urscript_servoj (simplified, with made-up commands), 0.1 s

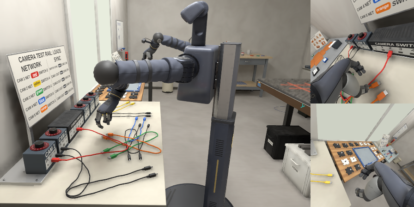R joints 100 72 -79 119 -114 96 -102, 497 -360 298, 4 6 -100, 82 -58 0, 33, tips 15 22 125, 24 71 125, 6 71 125, -10 40 66, -21 39 60. L joints 95 53 -116 126 -121 102 -26, 433 298 89, 7 -2 -100, -22 -98 0, 33, tips 15 -23 125, 24 -71 125, 7 -71 125, -10 -41 66, -21 -39 60. Torso joints 679. Base. Camera -194 1179 544, 35 -88 -31, -93 -38 1
right: servoj([1.7386, 1.2631, -1.3793, 2.0853, -1.9886, 1.6819, -1.7725])
right: rq_move(167)
right: set_thumb([0.015, 0.022, 0.125])
right: set_index([0.024, 0.071, 0.125])
right: set_middle([0.006, 0.071, 0.125])
right: set_ring([-0.010, 0.040, 0.066])
right: set_little([-0.021, 0.039, 0.060])
left: servoj([1.6534, 0.9260, -2.0168, 2.1978, -2.1126, 1.7831, -0.4474])
left: rq_move(166)
left: set_thumb([0.015, -0.023, 0.125])
left: set_index([0.024, -0.071, 0.125])
left: set_middle([0.007, -0.071, 0.125])
left: set_ring([-0.010, -0.041, 0.066])
left: set_little([-0.021, -0.039, 0.060])
set_torso([0.679])
set_base([0.000, 0.000, 0.0000])

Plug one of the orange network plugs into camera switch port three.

right: set_index([0.024, 0.070, 0.125])
right: set_ring([-0.010, 0.040, 0.067])
left: servoj([1.5897, 0.8851, -2.0417, 2.1730, -2.1787, 1.7398, -0.4248])
left: set_thumb([0.014, -0.023, 0.124])
left: set_little([-0.021, -0.039, 0.059])
set_base([0.000, 0.000, -0.0004])
